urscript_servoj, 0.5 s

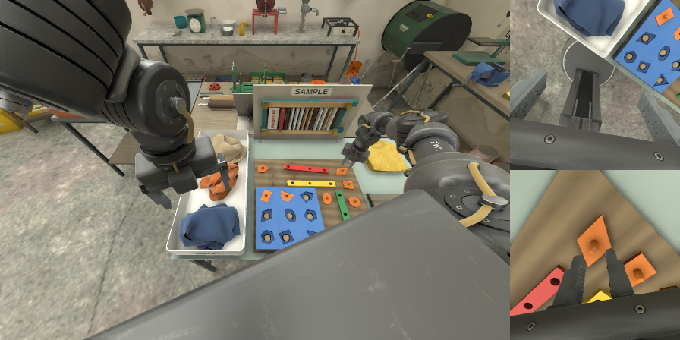R joints 63 58 -101 41 -56 15 -43, 443 -681 77, 0 0 -100, -85 -53 0, 26. L joints 125 4 -87 128 -70 30 -139, 316 19 480, 0 0 -100, 0 -100 0, 110. Torso joints 903. Camera 117 -28 789, 54 -22 -81, -38 -93 0
servoj([1.0988, 1.0072, -1.7664, 0.7162, -0.9723, 0.2578, -0.7470]) # right
rq_move(195) # right
servoj([2.1867, 0.0642, -1.5207, 2.2362, -1.2236, 0.5253, -2.4293]) # left
rq_move(0) # left
set_torso([0.903])

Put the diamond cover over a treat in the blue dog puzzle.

servoj([1.0466, 0.9315, -1.7923, 0.5796, -0.9258, 0.3277, -0.7663]) # right
servoj([2.1863, 0.0640, -1.5215, 2.2343, -1.2240, 0.5255, -2.4313]) # left
